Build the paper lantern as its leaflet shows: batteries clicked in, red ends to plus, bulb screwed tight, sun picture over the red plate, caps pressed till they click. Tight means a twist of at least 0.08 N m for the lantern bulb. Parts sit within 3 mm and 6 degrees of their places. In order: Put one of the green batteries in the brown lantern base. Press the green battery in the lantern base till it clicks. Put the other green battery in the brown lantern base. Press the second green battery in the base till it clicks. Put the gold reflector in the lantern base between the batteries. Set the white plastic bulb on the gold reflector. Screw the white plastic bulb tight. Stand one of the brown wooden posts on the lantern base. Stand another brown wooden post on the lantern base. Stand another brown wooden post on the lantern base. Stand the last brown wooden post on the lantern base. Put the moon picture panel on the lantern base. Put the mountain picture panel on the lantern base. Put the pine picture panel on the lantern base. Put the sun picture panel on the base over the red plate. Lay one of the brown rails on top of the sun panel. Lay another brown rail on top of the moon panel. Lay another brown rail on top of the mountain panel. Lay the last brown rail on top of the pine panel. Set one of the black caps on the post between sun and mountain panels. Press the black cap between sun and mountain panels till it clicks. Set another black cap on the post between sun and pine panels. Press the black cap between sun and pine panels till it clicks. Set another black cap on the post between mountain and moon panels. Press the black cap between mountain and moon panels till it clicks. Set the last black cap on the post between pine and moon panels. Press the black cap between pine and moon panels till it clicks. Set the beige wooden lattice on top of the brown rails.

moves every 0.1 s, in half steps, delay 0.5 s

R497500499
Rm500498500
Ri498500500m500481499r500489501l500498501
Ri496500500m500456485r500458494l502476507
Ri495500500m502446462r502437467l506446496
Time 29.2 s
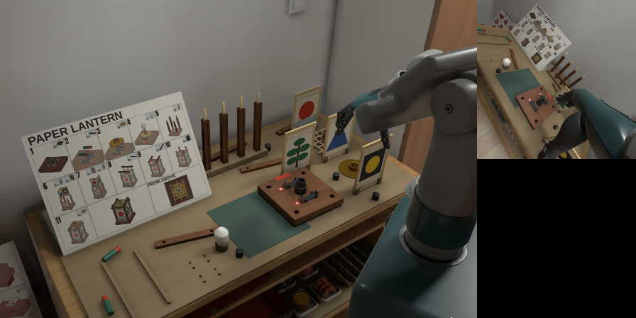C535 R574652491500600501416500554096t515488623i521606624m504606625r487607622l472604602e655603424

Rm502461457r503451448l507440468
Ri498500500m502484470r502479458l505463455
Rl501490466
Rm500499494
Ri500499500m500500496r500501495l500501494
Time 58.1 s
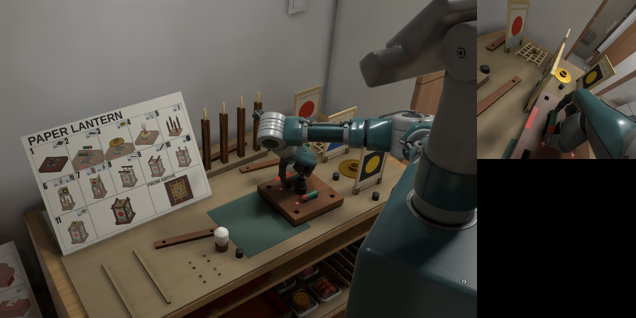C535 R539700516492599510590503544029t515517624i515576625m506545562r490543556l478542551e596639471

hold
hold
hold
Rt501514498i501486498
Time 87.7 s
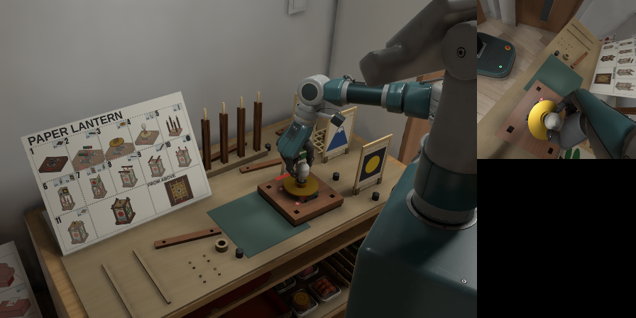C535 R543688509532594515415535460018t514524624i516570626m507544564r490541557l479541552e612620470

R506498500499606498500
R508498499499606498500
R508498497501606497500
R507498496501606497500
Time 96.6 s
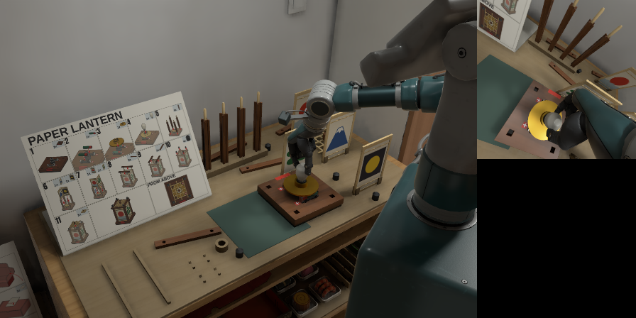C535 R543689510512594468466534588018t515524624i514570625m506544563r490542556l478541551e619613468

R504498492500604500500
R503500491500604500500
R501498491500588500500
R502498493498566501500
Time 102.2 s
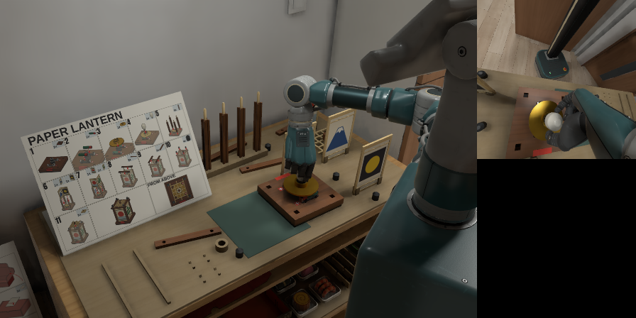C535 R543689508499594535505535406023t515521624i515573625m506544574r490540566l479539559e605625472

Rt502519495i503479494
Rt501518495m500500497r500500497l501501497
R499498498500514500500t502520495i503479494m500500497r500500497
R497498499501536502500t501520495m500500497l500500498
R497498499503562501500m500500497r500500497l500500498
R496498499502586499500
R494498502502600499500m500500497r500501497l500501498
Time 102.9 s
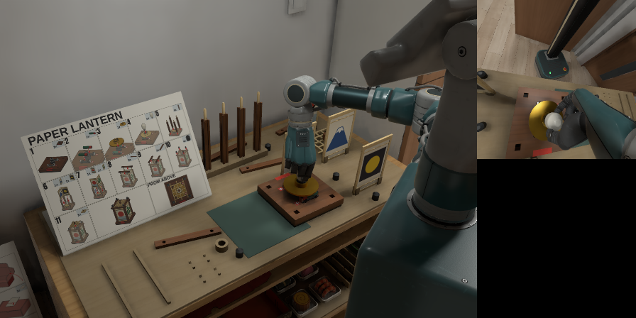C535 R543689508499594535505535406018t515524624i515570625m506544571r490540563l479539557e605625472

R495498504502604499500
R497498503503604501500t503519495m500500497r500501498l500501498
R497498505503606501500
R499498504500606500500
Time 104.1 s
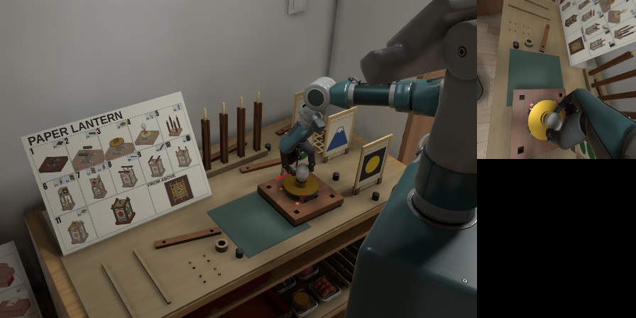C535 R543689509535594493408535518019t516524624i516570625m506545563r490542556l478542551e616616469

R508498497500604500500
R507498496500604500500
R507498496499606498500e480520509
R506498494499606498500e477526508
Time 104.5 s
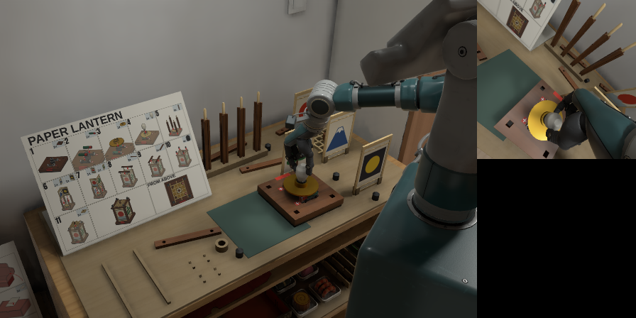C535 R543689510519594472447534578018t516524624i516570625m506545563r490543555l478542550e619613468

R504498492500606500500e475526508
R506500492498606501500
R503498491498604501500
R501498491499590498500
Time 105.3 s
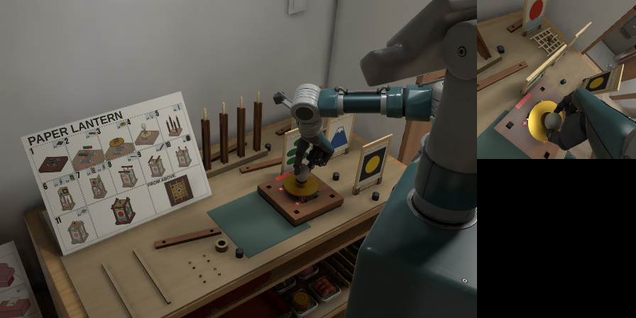C535 R544690509469594485583534545019t515524624i516570625m506545563r489543555l478542550e611621471

hold
Rt503519495i502481495
Rt501509498i500491498
Rt500499500i500501500
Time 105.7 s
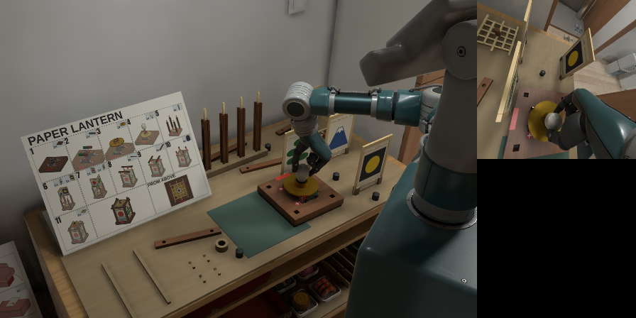C535 R544690509467594499594533506018t515524624i516570625m506545563r489543555l478542550e608624471

hold
Rt500499500i501501500
Rt500499500i500502500
Rt500497500i500503500
Rt500492500i500507500m500499505r500499502l500499501
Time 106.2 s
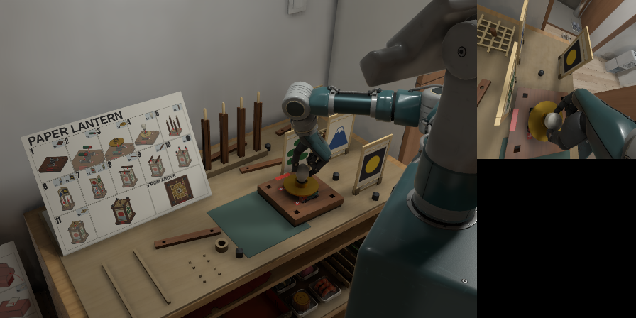C535 R544690509466594499594534505019t515524624i516570625m506545563r489543555l478542550e608624471

Rt500493500m500498507r500498506l501498505
Ri499504500m500498508r500498504l501499504
Rm500500506r501497504l501499506
R499498498500486500500m500501504r500499505
R500498500500462500500l500499504
R501498502500432500500m500500501r500501503
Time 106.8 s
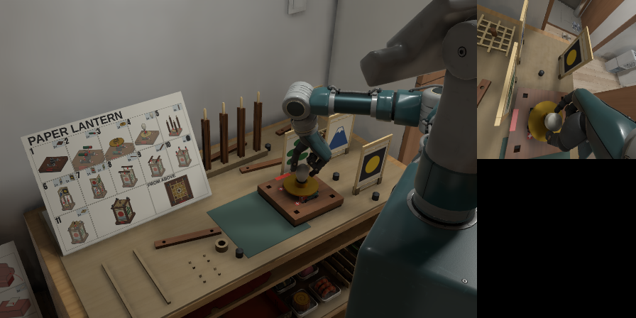C535 R544690509466594499594534505027t515518624i516575626m506545564r490543556l478542551e608624471

R497498503501406502500m500500501
R497498503501392502500r500500501
R496498501500386500500l501500500
R494498502500386500500
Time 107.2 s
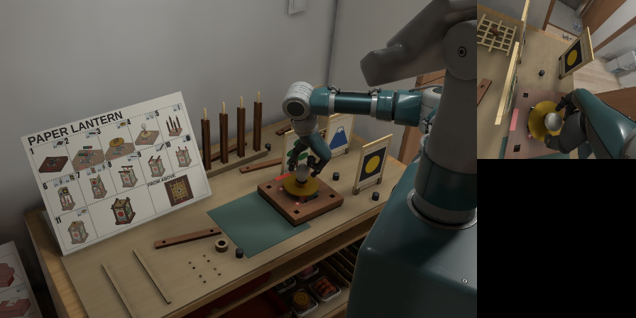C535 R544690509466594498594534508033t514514624i515579626m506543573r490539563l479540557e609624471

R492498501500386500500
R493498498500386500500
R492498496501386502500
R494498496501386502500
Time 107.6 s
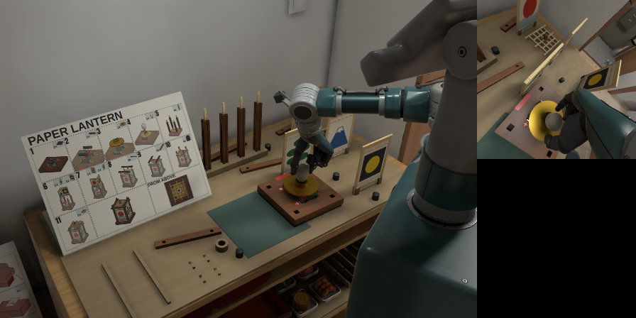C535 R544690509474594478570534563033t514514624i515579626m506544574r490540565l478539559e613620470

R496498493501388502500
R496498493501392502500
R496498493500392500500
R497498492500390500500
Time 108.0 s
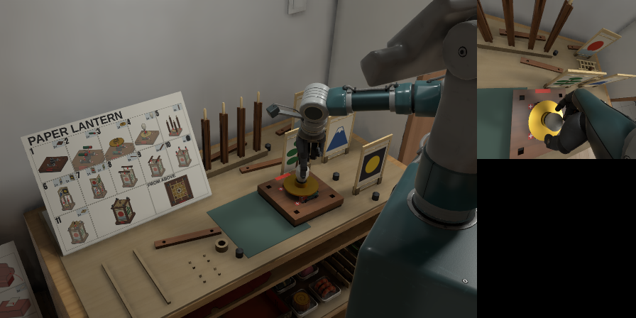C535 R543690509501594465499535594033t514514624i515579626m506544574r490540566l479539559e617615469

R499498490501388502500
R501498489501386502500
R502500489500384500500
R503500491500384500500e470522510
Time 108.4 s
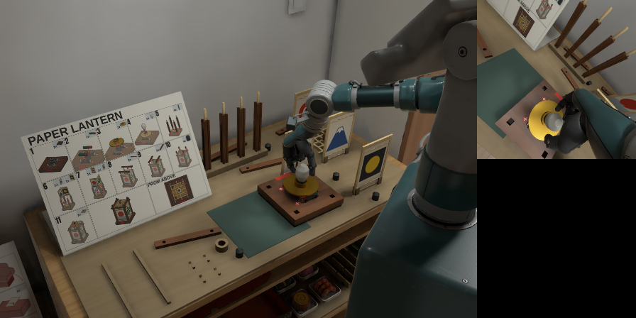C535 R543690509527594477430535562033t514514624i515579626m506544574r490540566l479539559e618614468

R504498492500386500500e473520507
R506496494500386500500
R508500493500386500500
R507500496500396500500
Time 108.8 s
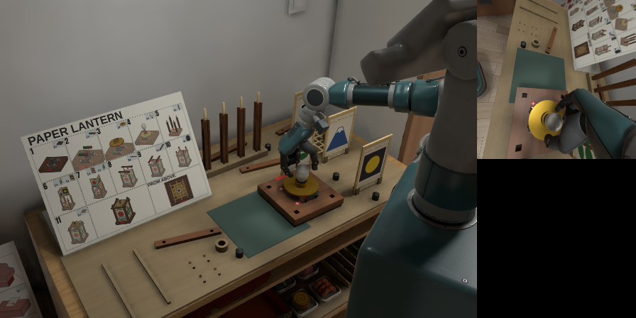C535 R543690509535594504407535490033t515514624i515579626m506544574r490540566l479539559e615618469

R505500496500418500500
R504498499500446500500
R503498497500476500500
hold
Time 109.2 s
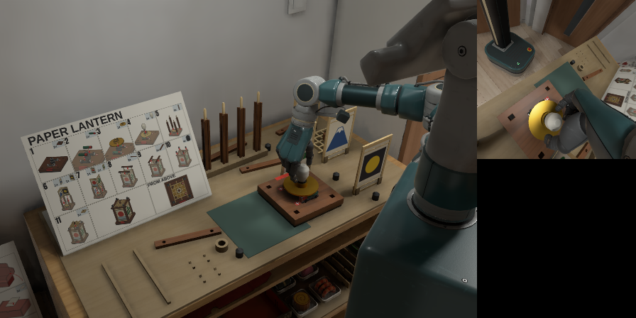C535 R543690508520594529447535423033t515514624i515579626m506544574r490540566l479539559e609623471

hold
hold
Rt500505500i500495500
R499498498
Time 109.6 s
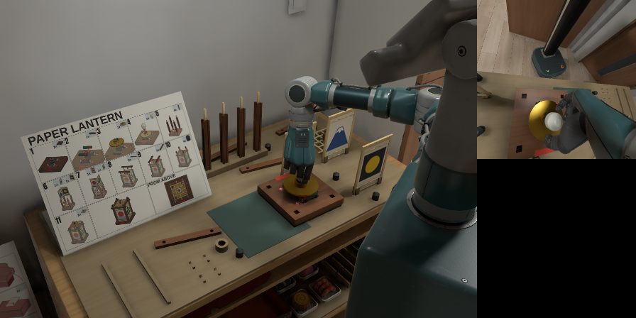C535 R543690508499594535502535406033t515514624i515579626m506544574r490540566l479539559e606625472

Rt500505500i500494500
Rt500504500i500494500
Rt500504500i500494500
Rt500504500i500499500
Rt500504500
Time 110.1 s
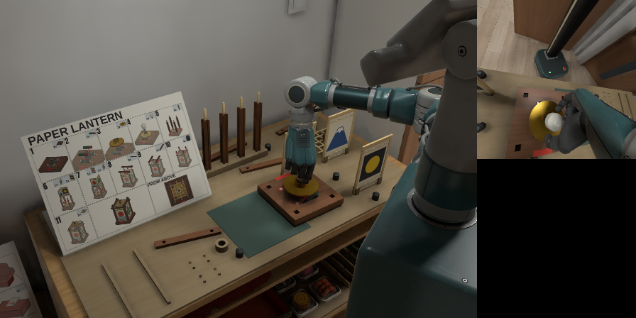C535 R543690508499594535504535406031t515515624i515578626m506544574r490540566l479539559e606625472

Rt500504500
Ri501493499
Rt501510498i502485497m500500498r500500498l500500498
Rt502517495i503478494m500500497r500500497
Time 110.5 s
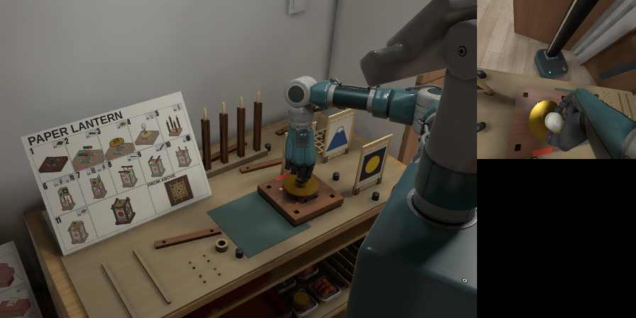C535 R543690508499594535504535406022t515521624i515572626m506544574r490540566l479539559e606625472

Rt502519495i503478494m500500497r500500497l501500497
R501498497502510499500t502520495i503478494m500500497r500500497
R499498498502530499500i502478494m500500497r500500497l501501498
R497498499502556499500m500500497r500500497l500500498
R496498499500584500500m500500497r500500497l500500498
R494498500500602500500
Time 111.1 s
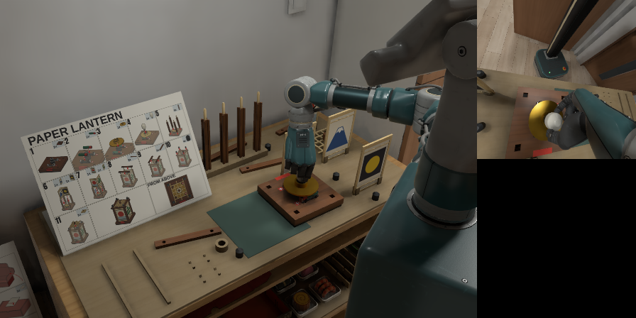C535 R543690508499594535504535406018t515524624i516570625m506544572r490540563l479539558e606625472

R494498502502608499500m500500497r500501497l500501498
R495498504503608501500
R497498505503608501500m500500497l500501498
R497498505502608499500
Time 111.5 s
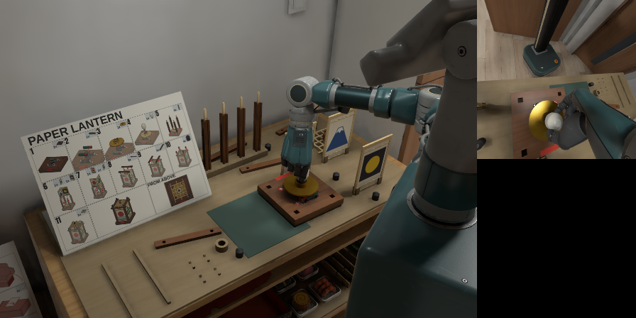C535 R543690508510594534476535410018t514524624i515570625m507544568r490540560l479540555e607625472

R499498504502608499500m500501498r500501499l500501499
R502498506502606499500
R502498506500606500500
R503498503500608500500t501520494r499502499
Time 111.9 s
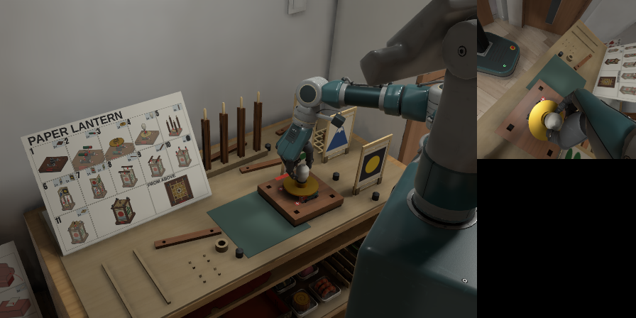C535 R543690509531593517418536455018t515524624i515570625m507544565r490541557l479540552e611622470

R505498503502610499500
R505498503502608499500
R506498500500608500500
R506498500500598500500
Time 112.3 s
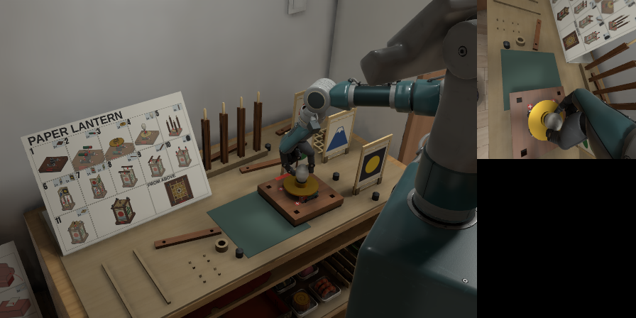C535 R543690509534593490411536528019t516524625i515569625m507545562r490541556l478541551e616616469

R504498499500578500500
R504496499499558498500
R501496497499542498500
R501498497500532500500
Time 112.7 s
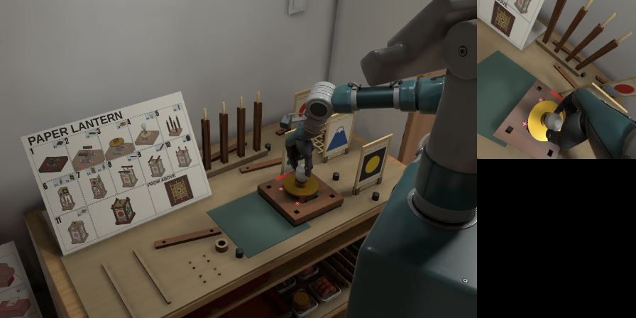C535 R543690510516594470458534584019t515523624i515569625m507545562r490543556l478542551e618614468

R501498497500528500500
R501496497500528500500
R501496497500528500500
R501498497500528500500
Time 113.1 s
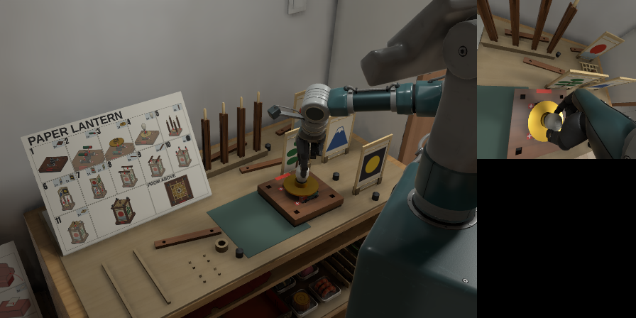C535 R543690510498594466507534594019t515523624i515569625m507545562r490543556l478542551e617615469

R501498497498530501500
R503498497498530501500e493498504
R503498497500528500500
R503496497500528500500
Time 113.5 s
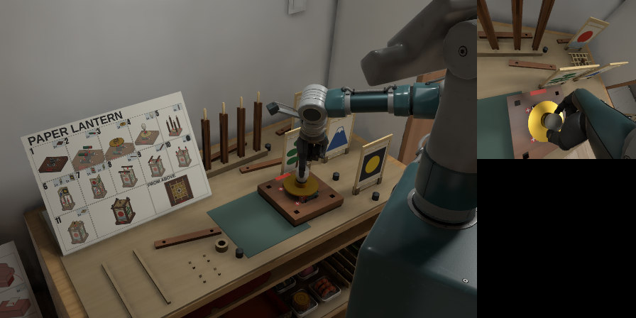C535 R543690510490594468527534590019t514523624i514569625m507545562r490543556l478542551e616617469

R503498495500530500500
R503498495499530498500
R503498495497530499500
R501498496498528501500t506521494i503480494
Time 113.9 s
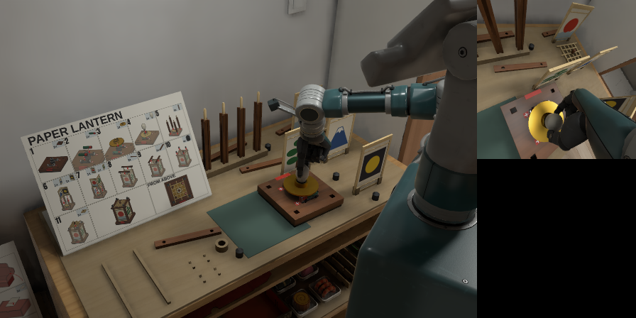C535 R544690510483594470546534582019t513523624i515569625m507545562r490543556l478542551e615618469

R503498495500528500500
R503498495500526500500
R501498496498520501500t508520495
R501498497498512501500
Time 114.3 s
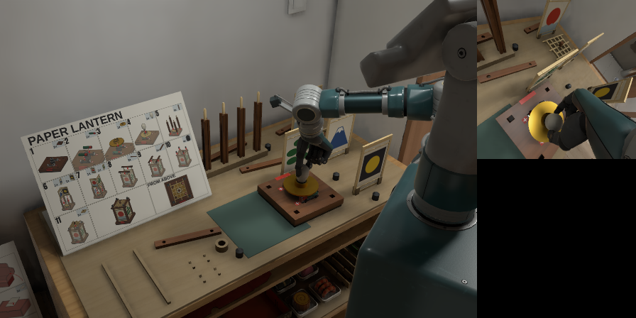C535 R544690510477594475563533570019t512523624i515569625m507545562r490543556l478542551e613619470

R501498497500510500500
R501496496500510500500
R501498497500498500500t509521494
hold
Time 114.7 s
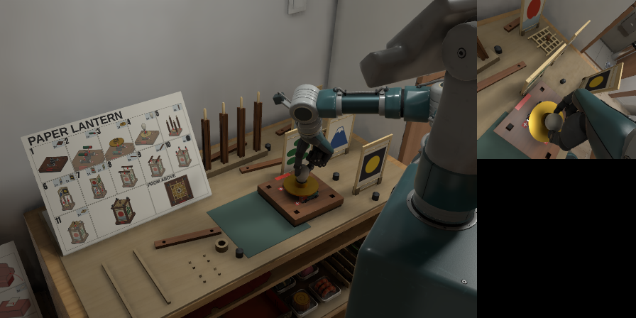C535 R544690510473594480575534557018t511524624i516569626m507545562r490543556l478542551e612620470

hold
Rt510521494i501481494
hold
Rt508517496i501485496
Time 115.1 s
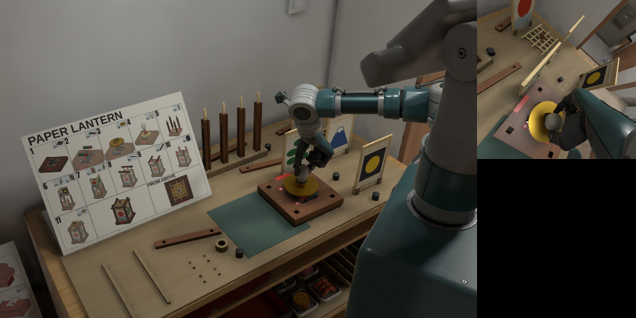C535 R544690510472594482579534552018t511524624i516569626m507545562r490543556l478542551e612621470

Rt503507499i500494499
Rt500499500i501501500
Ri500501500
Rt500499500i500502500
Rt501498500i500502500
Rt501496500i500505500m500500501r500499501l500500501
Rt503494500i500507500m500499506r500498504l501498503
Ri499505500m500500507l501498505
Rt502498500m500500506r500499506l500499503
R499496498m500500506r500499505l500500502
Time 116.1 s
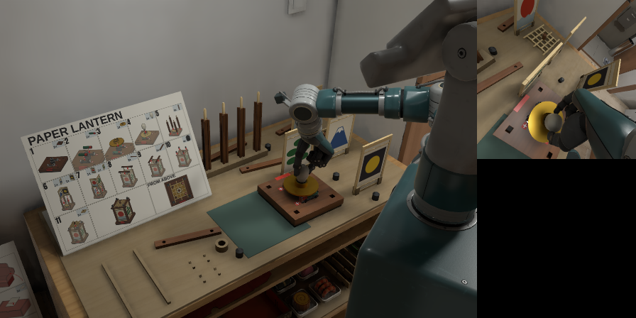C535 R544690510472594481577534554023t511521624i516571626m507545562r490543556l478542551e612620470

R499476498r500499504l500500502
R501452496t501500500r500500502
R501430496506502500500m500500501r500500502l501500502
R497416499512502498500r500500502
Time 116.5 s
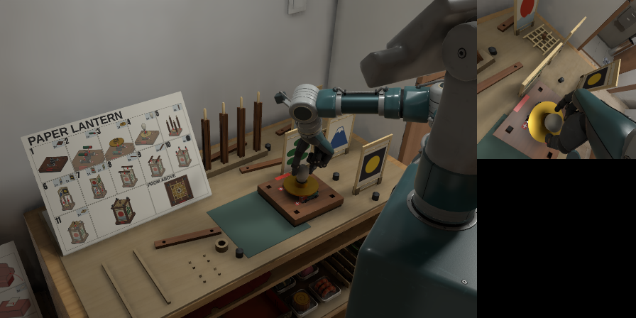C535 R544690510472594481577534554031t514515624i516578626m507544568r490541560l478540555e612620470

R477416520521504499500l501500502
R451428544527506499500m500500501
R431446563531506498500
R422460575531506498500
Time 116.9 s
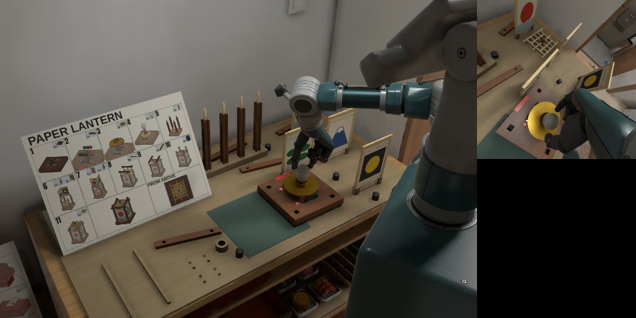C535 R544683509472594482577534554031t515515624i515578626m507544573r490540564l478540557e612619470

R419468578531506498500
R419472578531506498500e399516513
R420480576531506498500
R422484575529504499500
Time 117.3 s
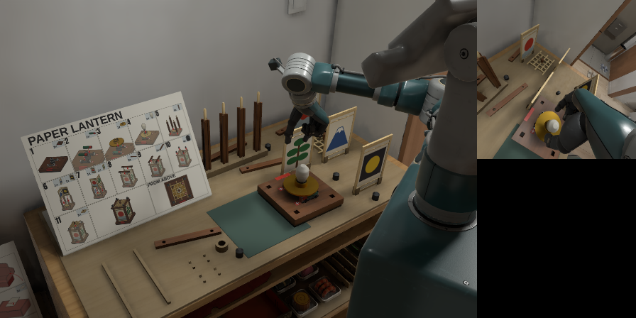C535 R537667517472596498580524556031t515515624i515578626m507544574r490540566l479540559e609620472

R430496568527504497500
R443506557523504499500
R462518538515502499500
R480526522
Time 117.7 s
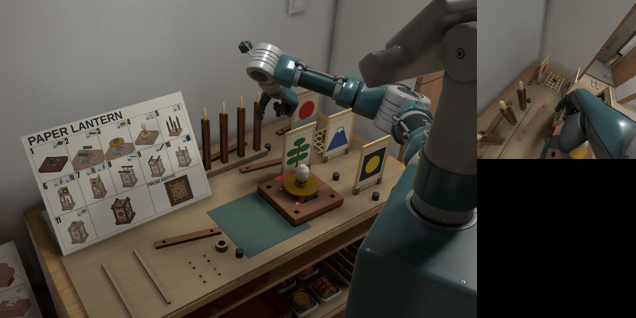C535 R520660535475595520582510556031t515515624i515578626m507544574r490540566l479540559e588627476

R492520509504500501500
hold
hold
hold
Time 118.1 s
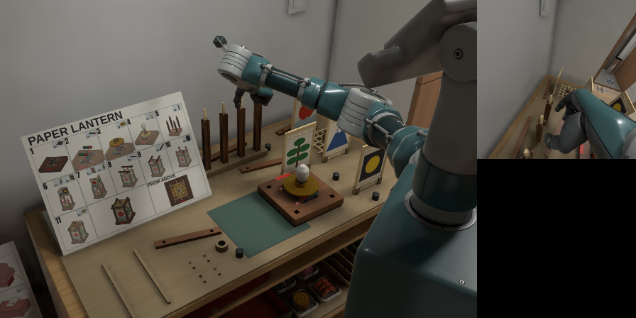C535 R506660550477591535584500554031t515515624i515578626m507544574r490540566l479540559e568628475

R498510501t500505500i500495500
R495522504
R493524504501500502500i500496500
R495518504i500497499
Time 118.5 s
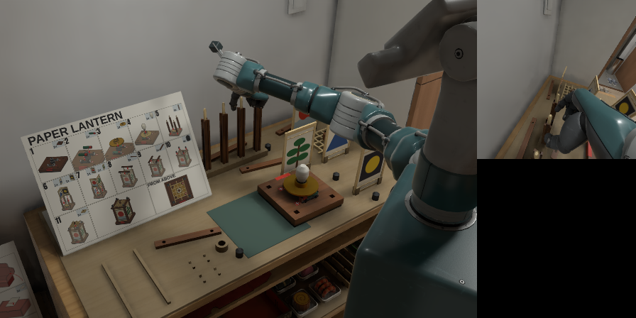C535 R505664552477590537584499554031t515515624i515578626m507544574r490540566l479540559e564629474

R498508501t500506500i500493499m500500498r500500498l500500499
Rt500499500i500499500m499500500r500500499l500499500
Rt500503500i500497500m500500499
Rt500499500i500503500m500500501r500500501l500500501
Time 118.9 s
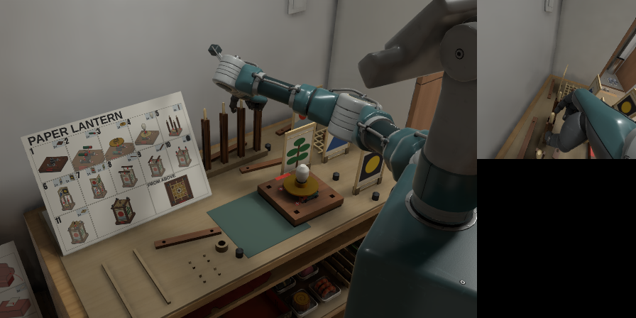C535 R504667553477590537584499554025t515519624i515574626m507544574r490540566l479540559e562630474

R501498496
hold
hold
R501498496
hold
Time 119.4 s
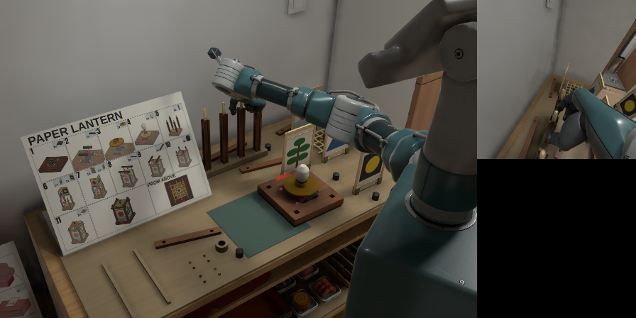C535 R503669554476590538584499554021t515521624i515570625m506544574r490540565l479539559e561631473

hold
Rt500503500i500499500
Rt500505500i500497500
hold
Rt500504500i500497500
Rt500503500i500497500
Rt500503500i500497500
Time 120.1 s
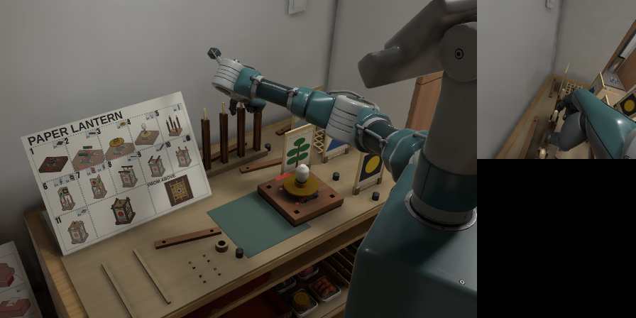C535 R503669554476590538584499554022t515521624i515572625m506544574r490540566l478539560e561631473

Rt500503500i500497500
Rt500504500i500497500
Ri500497500
Rt500503500i500497500
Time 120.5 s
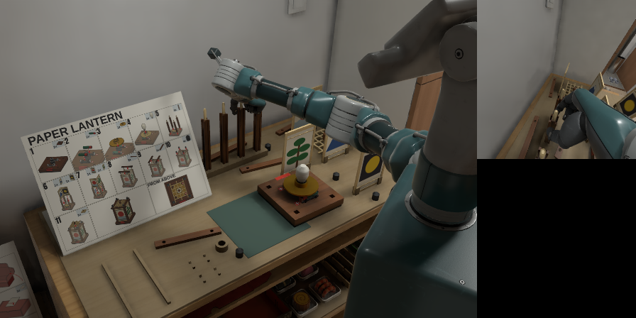C535 R503669554476590538584499554015t515527624i516569625m506544574r490540566l478539560e561631473

Rt500503500i500496500
Rt500504500
Rt499500500i499500500
Rt500504499i500496499m500500499r500500499l501500499
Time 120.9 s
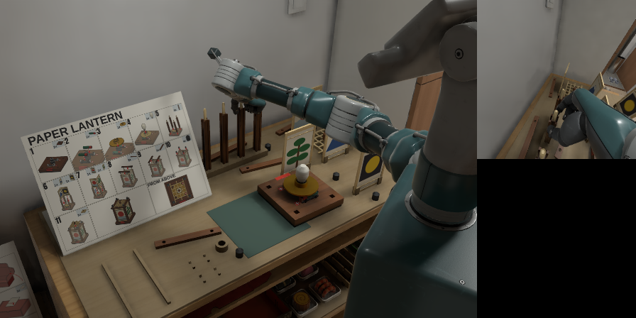C535 R503669554476590538584499554009t515531624i516565625m506544574r490540566l478539560e561631473

Rt500508497i501491497m500500497r500500497l501500497
Rt501511497i502489497
R501494496t501510497m500500497r500500497l501500497
R503472495t501511497m500500497r500500497
R503446495i501490497m500500497r500500497l501500498
R503418495m500500497r500500497l500500498e498464507
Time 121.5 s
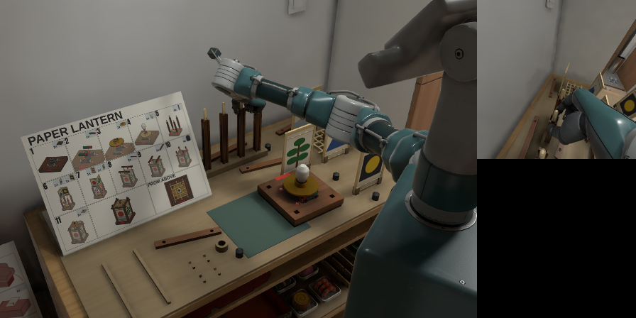C535 R503669554476590538584499554006t515533624i515563625m506544574r490540566l479539560e561631473

R503396495t501510497m500500497l500500498e496454508
R507382496m500500497r500501497l500500498e492450507
R506380494e487448504
R509378489m500500497l500501498
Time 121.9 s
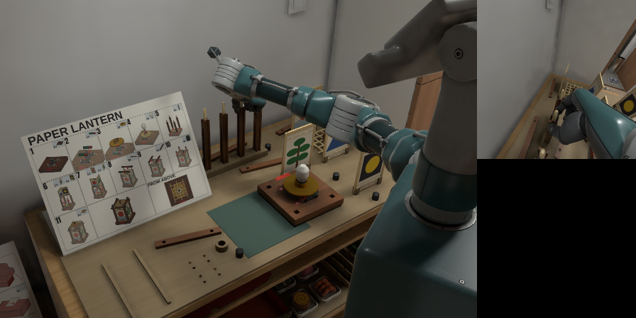C535 R503667554477590538584499554004t515534624i516562625m506544570r490540562l479539556e561630473

R514388478
R531428449m500501498r500501499l500501499
R549478420
R557522407e596520510
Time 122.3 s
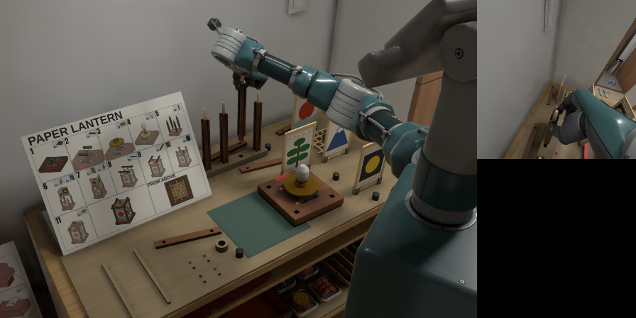C535 R504646553476590538584500554004t515534624i515562625m507544566r490540559l479539553e561621475

R555550406r499501499l500501499e608494506
R553566408498502501500e599484500
R557570413e593486494
R569574430496500499500e593496488
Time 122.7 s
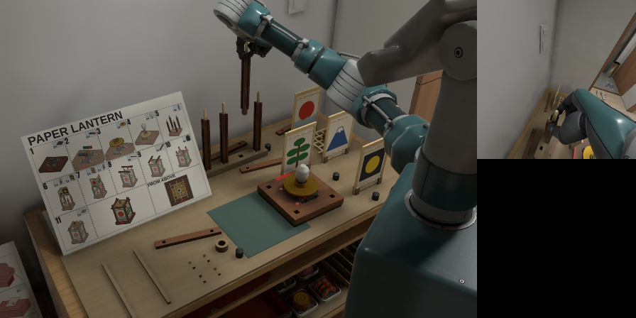C535 R507624548476590538584500554004t515534624i515562625m507545563r490541557l478540552e563614476

R583574457496500499500e595502481
R589566502496502501500e594492477
R588554536e583486472
R579542545
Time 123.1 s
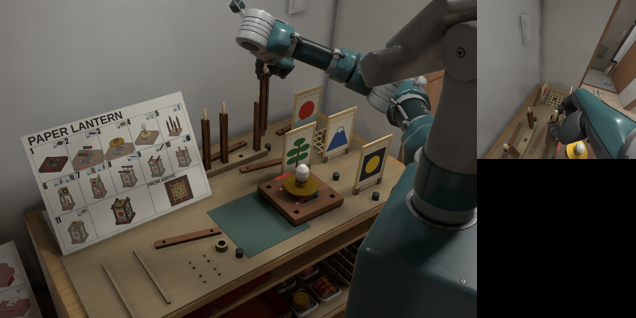C535 R519632529476589539584500554004t515534624i515562625m507545563r490542556l478541551e585614478

R562538540498500501500
R535536524
R513534508
R502520499
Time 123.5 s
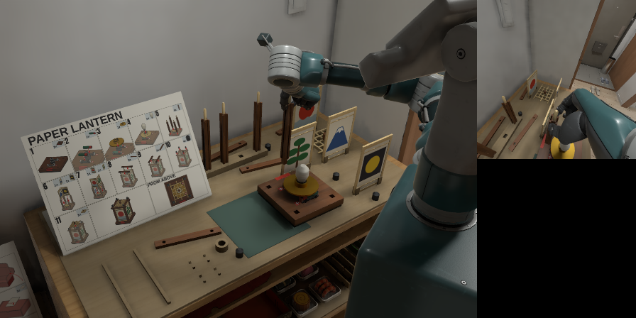C535 R535648521476589538585500553004t515534624i515562625m507545563r490542556l478542551e605613474

hold
hold
hold
R501500497502504499500
